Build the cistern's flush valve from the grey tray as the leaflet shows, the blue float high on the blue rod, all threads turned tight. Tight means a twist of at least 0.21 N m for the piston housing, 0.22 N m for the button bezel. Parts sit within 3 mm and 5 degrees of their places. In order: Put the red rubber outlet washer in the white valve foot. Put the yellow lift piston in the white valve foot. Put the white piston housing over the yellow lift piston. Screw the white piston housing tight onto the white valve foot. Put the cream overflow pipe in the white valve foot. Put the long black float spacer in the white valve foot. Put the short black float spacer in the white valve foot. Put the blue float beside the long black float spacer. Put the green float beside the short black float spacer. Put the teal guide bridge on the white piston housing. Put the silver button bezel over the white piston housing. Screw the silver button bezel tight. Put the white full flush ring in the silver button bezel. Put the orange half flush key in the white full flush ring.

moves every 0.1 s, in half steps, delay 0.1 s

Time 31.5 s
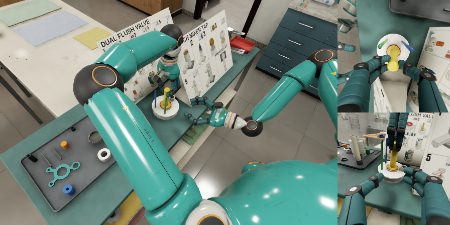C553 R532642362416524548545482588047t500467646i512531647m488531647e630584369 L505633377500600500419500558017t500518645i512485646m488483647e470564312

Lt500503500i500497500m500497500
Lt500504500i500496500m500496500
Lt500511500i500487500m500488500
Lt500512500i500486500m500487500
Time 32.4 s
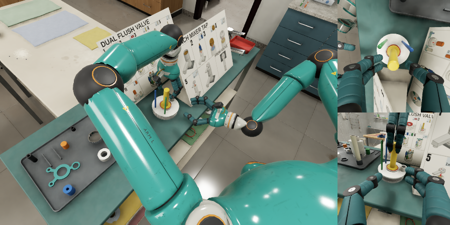C553 R532642362416524548545482588049t500466646i512533647m488533647e630584369 L505633377500600500419500558047t500533646i512468646m488468647e470564312

R489504507500498500500 L500478500
R476510514500496500500 L496456498
R468516521498494500500 L483446492500496500500
R461520526496490502500 L466450480500490500500
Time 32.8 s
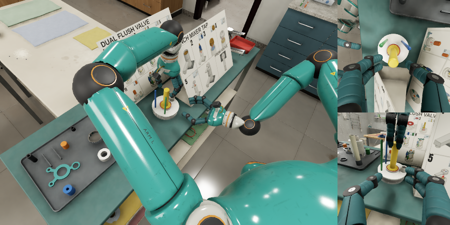C553 R528644364415524546543482589049t500466646i512533647m488533647e629586369 L504626377500600500418500558048t500533646i512468646m488468647e469561310

R459522528496488502500 L435462463500482500500
R461526526498490502500 L407474448500476500500e447488432
R466524521498492502500 L389488441500470500500e442494422
R474524515498494500500 L388498438498466500500
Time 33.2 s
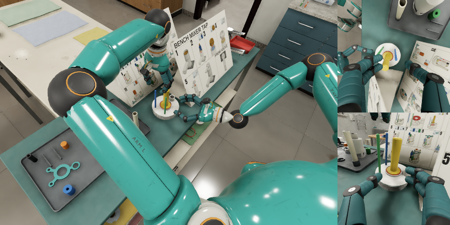C553 R519649369411524539536485592049t500466646i512533647m488533647e626591370 L488619368500600501411499545048t500533646i512468646m488468647e459559296

R485520509500496500500 L388508438498464500500
R496518502 L387516440500464500500
R500512500 L393524443500470500500
R500510500 L407528450498476500500
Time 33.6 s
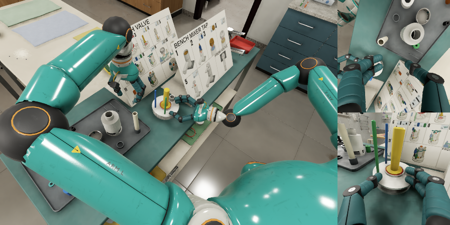C553 R517653370410524537534485593049t500466646i512533647m488533647e625594370 L464621354500600501402500520048t500533646i512468646m488468647e448564279

R500512500 L433532465498484500500
R502514500 L460528480500490500500
L483518492
hold
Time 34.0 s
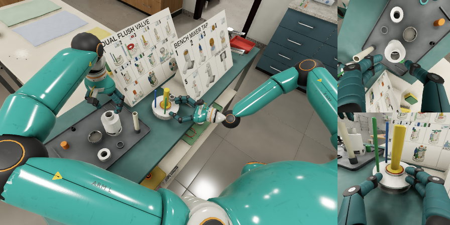C553 R517654370410523537534485593049t500466646i512533647m488533647e625595370 L452627347500600500400500510048t500533646i512468646m488468647e445567273

R502514502t500499500m500499500
L500500502
hold
hold
Rt500499500
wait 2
R502514500 L498522502t500498500i500501500m500502500
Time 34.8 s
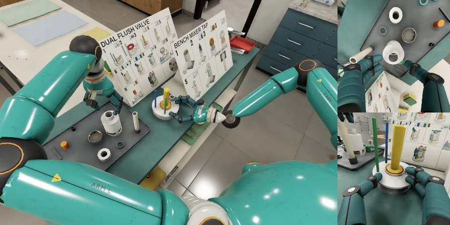C553 R517654370410523537534485593050t500466645i512533647m488533646e625595370 L452627347500600500400500510048t500533646i512468646m488468647e445567273

L496542500t500493499i500505499m500505499e498506502
L496548498t500497500i500502500m500502500e498506502
L498536502t500493498i500506499m500506499e500502502
L500522502t500502500i500500501m500500501e500502502
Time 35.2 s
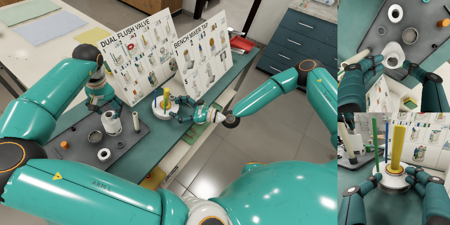C553 R517654370410523537534485593050t500466645i512533647m488533646e625595370 L451635347500600500400500510040t500529645i512471646m488471646e445568273

Lm500499500e500500500
Lt500504501
Li500499500
Lt500497501i500505500m500505500
Lt500495500m500505500
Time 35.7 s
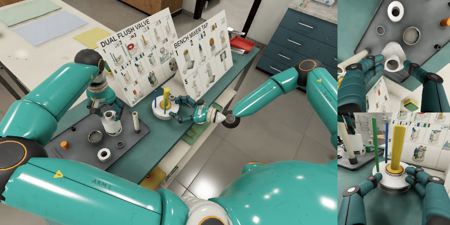C553 R517654370410523537534485593050t500466645i512533647m488533646e625595370 L451637347500600500400500510042t500530645i512471647m488471646e445568273

Lt500495500i500506500m500505500
Rm500499501 Lt500495500i500506500m500505500
Rt500498501 Lt500495500i500506500m500505500
Lt500495500i500506500m500505500
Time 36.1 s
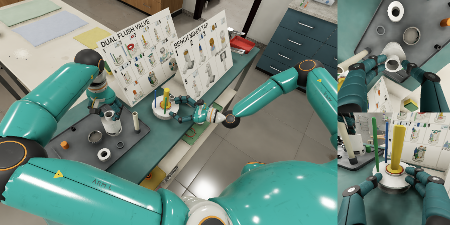C553 R517654370410523537534485593050t500466645i512533647m488533647e625595370 L451637347500600500400500510029t500524646i512478647m488477647e445568273

Rm500499500 Lt500495500i500506500m500505500
Lt500500499i500501500m500505500
Lt500495498i500505498m500503499
Lt500486495i500511496m500508497
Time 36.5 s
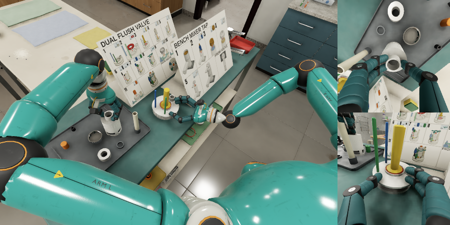C553 R517654370410523537534485593050t500466646i512533647m488533647e625595370 L451637347500600500400500510025t500523646i512480648m488481647e445568273

Lt500479492i500515494m500512495
Lt500484494i500512495m500510496
L500496500i500513495
Rt500498500 L500478500
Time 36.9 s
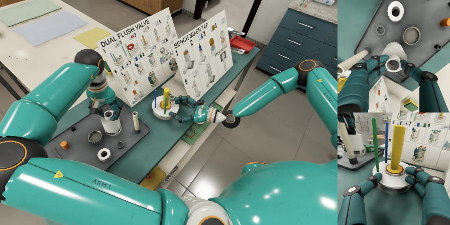C553 R517654370410523537534485593050t500466646i512533647m488533647e625595370 L451637347500600500400500510022t500521645i512481647m488481646e445568273

L502456502500496500500i500513496
L507428509500490502500
L519406514498486502500
L540398524498480500500t500484494i500514495m500512496
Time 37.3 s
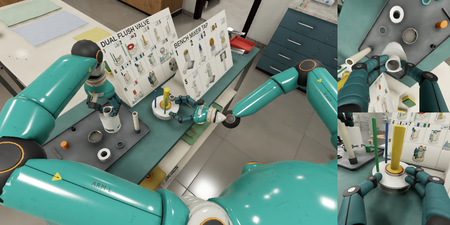C553 R517654370410523537534485593050t500466646i512533647m488533647e625595370 L452625348499600500400499505022t500521645i512481647m488481646e446565274

L557404532500476500500t500482493i500515494m500513495
L572416540500474500500t500480492i500517494m500515495
Rt500499500 L584428547500472500500t500479491i500518493e546458557
Rm500499499 L593444554500470500500m500515494e556456564
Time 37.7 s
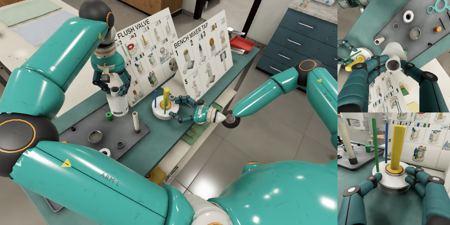C553 R517654370410523537534485593050t500466646i512533647m488533647e625595370 L466605355500600500401500487021t500520645i512482647m488481646e454557284

L597458556498470500500e562464567
L601472556500472500500e566470567
Rm500499500 L603484559500474500500e570478565
L597494556500478500500
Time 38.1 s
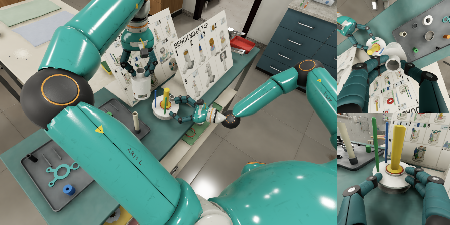C553 R517654370410523537534485593050t500466645i512533647m488533646e625595370 L487597367500600500406500466021t500520645i512482647m488482646e468550299

L586506549500484500500
Rt500498500 L561516534502490500500
L536522522502494500500
L513516509
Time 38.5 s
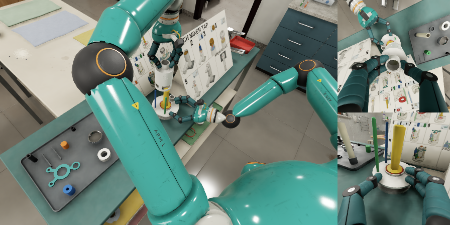C553 R517654370410523537534485593050t500466645i512533647m488533646e625595370 L503598376499600500410499456021t500520645i512482647m488482646e478550308

L502506504500498498500
hold
Rm500499501 L500500502
L500502502
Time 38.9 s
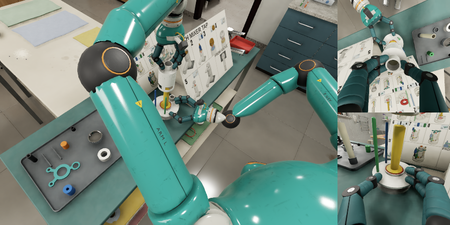C553 R517654370410523537534485593050t500466645i512533647m488533646e625595370 L504600377500600500411500455021t500520645i512482647m488482646e478550308

Rt500499501 L502512502498496500500
L504526502498490498500
L502544502498492498500
L500560500
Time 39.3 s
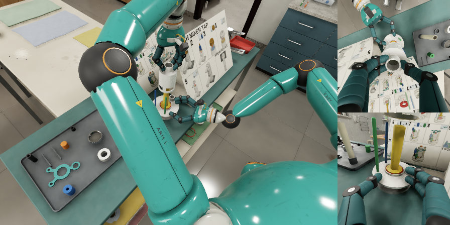C553 R517654370410523537534485593050t500466646i512533647m488533647e625595370 L505603377501600499413500451021t500520645i512482647m488482646e477552309

L498570500
L498572502
L498560502
L498544502
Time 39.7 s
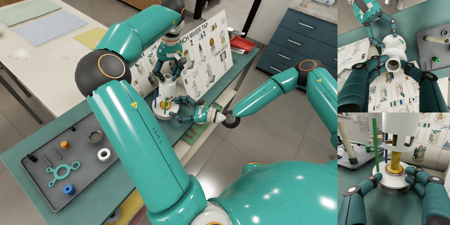C553 R517654370410523537534485593049t500466646i512533647m488533647e625595370 L505618377501600499413500451021t500520645i512482647m488482646e474557310

Rm500499500 L500522502
hold
hold
hold
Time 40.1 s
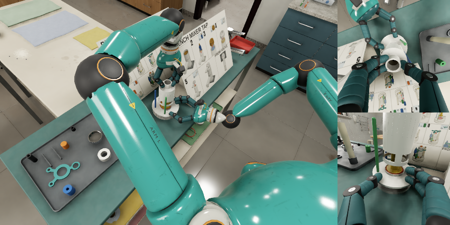C553 R517654370410523537534485593049t500466646i512533647m488533647e625595370 L505622377501600499413500451021t500520645i512482647m488482646e473557310

Rt500498500 L498514502
Rm500500499 L498526502
L498530502
L498524502
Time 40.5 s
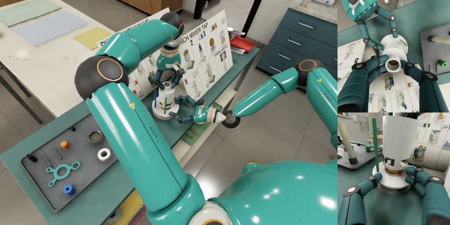C553 R517654370410523537534485593050t500466645i512533647m488533646e625595370 L505626377501600499413500451021t500520645i512482647m488482646e473559311

Rt500498500 L498522500502500498500
Rm500499500 L500520500e496500498
L500512502
hold
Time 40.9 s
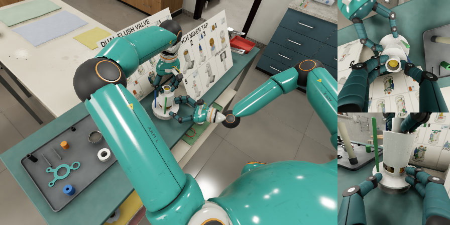C553 R517654370410523537534485593050t500466645i512533647m488533646e625595370 L505629377502600500413501451021t500520645i512482647m488482646e472559311

hold
L500502502500516500500t500477490i500519493m500516494
Rm500499501 L500504502500538500500t500476489i500520492m500518493
L500504502500562500500t500475489
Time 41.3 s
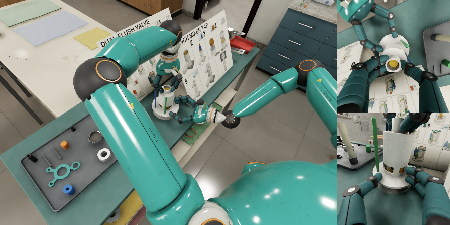C553 R517654370410523537534485593050t500466645i512533647m488533646e625595370 L505630377501600500407501463021t500520645i512482646m488482646e472560311

L500504502498580500500
L502504502498594500500
L502504502500600500500
L502504502500602500500e496514504
